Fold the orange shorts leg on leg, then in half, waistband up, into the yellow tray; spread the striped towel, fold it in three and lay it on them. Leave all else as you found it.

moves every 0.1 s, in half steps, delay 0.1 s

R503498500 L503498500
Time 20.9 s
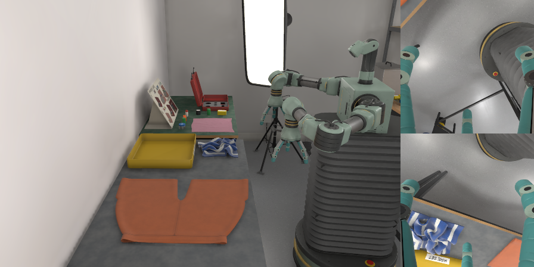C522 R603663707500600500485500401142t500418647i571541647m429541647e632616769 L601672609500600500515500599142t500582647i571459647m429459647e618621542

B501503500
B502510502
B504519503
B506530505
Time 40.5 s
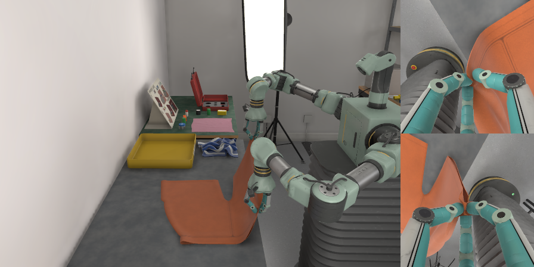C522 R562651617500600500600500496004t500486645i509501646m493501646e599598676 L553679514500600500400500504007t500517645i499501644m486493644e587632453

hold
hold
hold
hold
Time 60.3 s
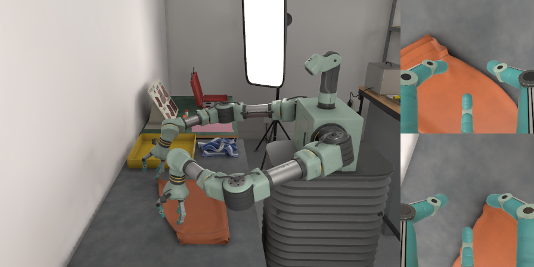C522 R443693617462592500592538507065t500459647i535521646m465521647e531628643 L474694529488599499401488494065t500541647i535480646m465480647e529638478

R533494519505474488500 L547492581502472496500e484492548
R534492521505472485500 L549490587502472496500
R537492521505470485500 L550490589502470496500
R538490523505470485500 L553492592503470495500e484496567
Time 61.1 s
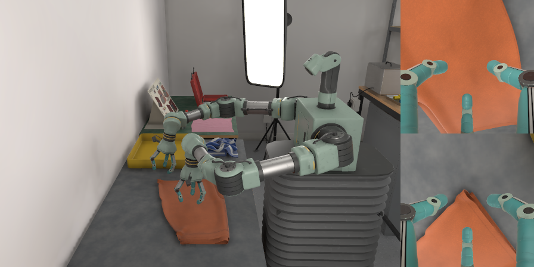C522 R454691624478597496589522540065t500459647i535521646m465520647e533624651 L490692559493600499409493460066t500541647i535480646m465479647e524636496

R535490520505470485500 L553492592502468496500
R535492520507470486500 L549492587503470495500
R534494518507472486500 L549492584503472495500
R533494517507474486500 L547492579502472496500e503496574
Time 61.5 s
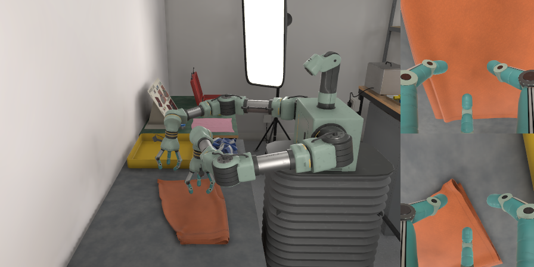C522 R460690628487599496581513556065t500459647i535521646m465520647e534621653 L499691575496600499417496444066t500541647i535480646m465479647e523635509

R532492515505476488500 L546492574502474496500e505494570
R530492514505476488500 L540492568502476496500
R527494513505478490500 L538494562502478496500
R523494512505480490500 L534494555503482497500
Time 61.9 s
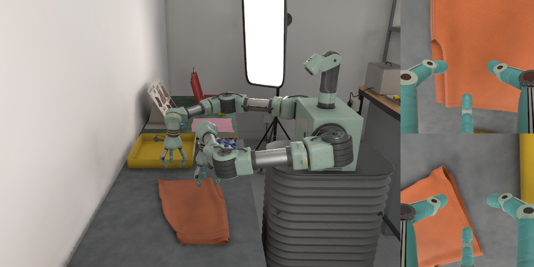C522 R465690631495600498573506569065t500459647i535521646m465520647e534619655 L506690589499600499427498431066t500541647i535480646m465479647e524634521

R519494510503484492500 L528494545502484499500
R515494505 L519496528
hold
hold
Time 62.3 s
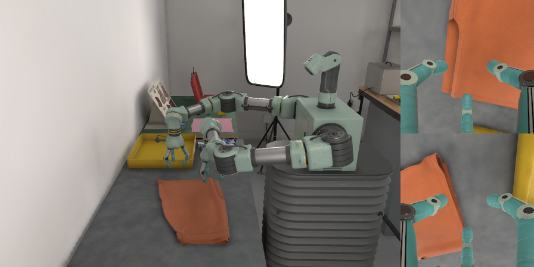C522 R468690633500600500565501576065t500459647i535521646m465520647e535618655 L511689597500600500434500425066t500541647i535480646m465479647e525635529

L502496499
hold
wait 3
R502496496 L502498496
hold
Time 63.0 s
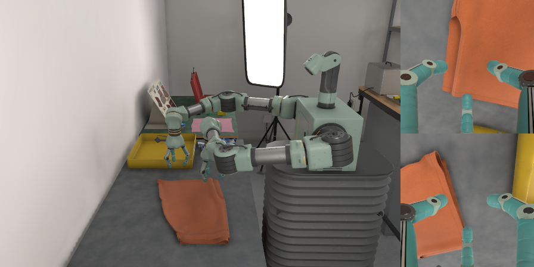C522 R468689633500600500565500576065t500459647i535521646m465520647e535618655 L511689598500600500435500424066t500541647i535480646m465479647e526635529

hold
hold
hold
B499499503
B498494512
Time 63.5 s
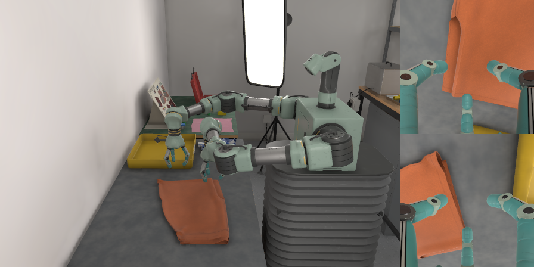C522 R468689633500600500565500576065t500459647i535521646m465520647e535618655 L511689597500600500435500424066t500541647i535480646m465479647e525635529

B495488524
B493481538
B490476550
R506496500 B489470560
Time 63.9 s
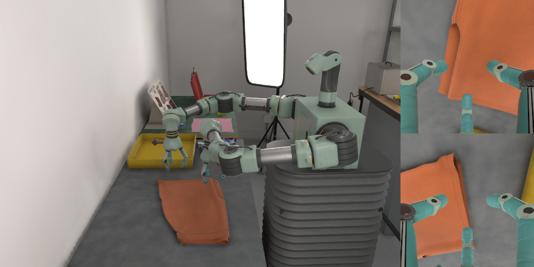C522 R465689625500600500559500581065t500459647i535521646m465520647e531618654 L511689593500600500441500419066t500541647i535480646m465479647e530635527

B487466568
B487463574
B486462578
B486461579
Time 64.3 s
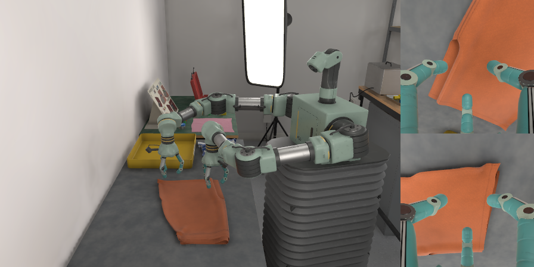C522 R462689606500600500541500591065t500459647i535521646m465520647e521618648 L513689584500600500458500409066t500541647i535480646m465479647e544635523

L502498499 B486461578
B487463575
B487466569
B488470561
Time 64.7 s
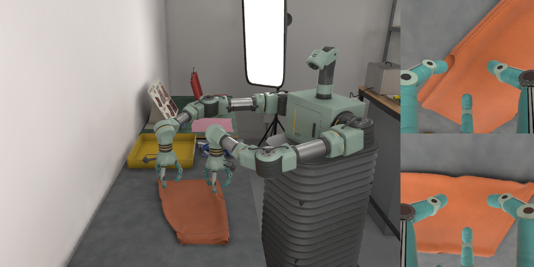C522 R462689585500600500520500598065t500459647i535521646m465520647e510618638 L516689575501600500480500402066t500541647i535480646m465479647e560635522

B490475551
B493481540
B495487527
B497493514
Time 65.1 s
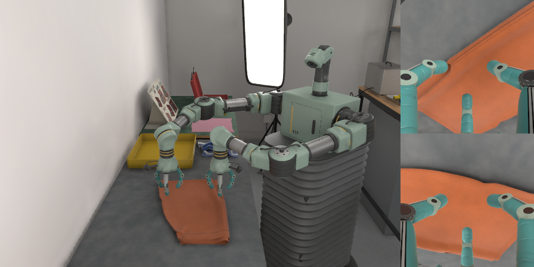C522 R465689572500600500506500600065t500459647i535521646m465520647e505618630 L520689569501600500493500400066t500541647i535480646m465479647e572635523

hold
hold
hold
hold
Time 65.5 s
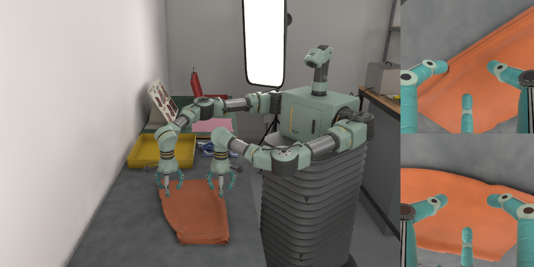C522 R465689570500600500505500600065t500459647i535521646m465520647e504618628 L520689568501600500495500400066t500541647i535480646m465479647e574635523

R504504502 L501506502
R503514500 L503514500
R504524499 L503526500
R504530499 L503530500e501508502
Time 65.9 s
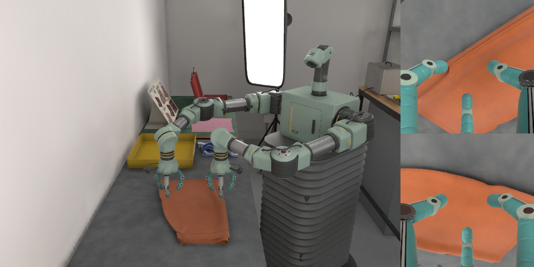C522 R465691570500600500505500600065t500459647i535521646m465520647e504619629 L520691569501600500495500400066t500541647i535480646m465479647e574636523

R504536499 L501536502500498500500
R504540499500498500500 L503538503
R504540499 L503542503
R504540499 L503542503
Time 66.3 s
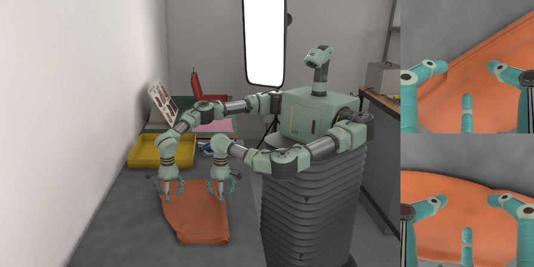C522 R465698570501600500505500600065t500459647i535521646m465520647e504623627 L520698569501600500495500400066t500541647i535480646m465479647e574638524

R504538499 L501540502500498503500
R504536499 L501536502
R503532500500498503500 L503530500
R503524500 L503526500
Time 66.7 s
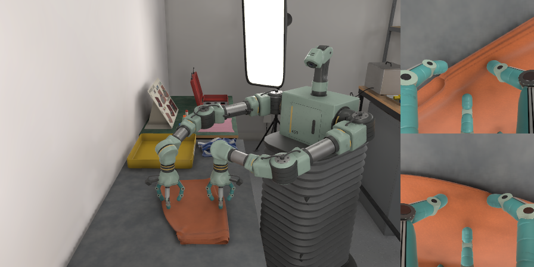C522 R465705570501600500504500600065t500459647i535521646m465520647e505627626 L520705569500600500496500400066t500541647i535480646m465479647e575643525

R503514500
hold
L503502500
Lm499500500
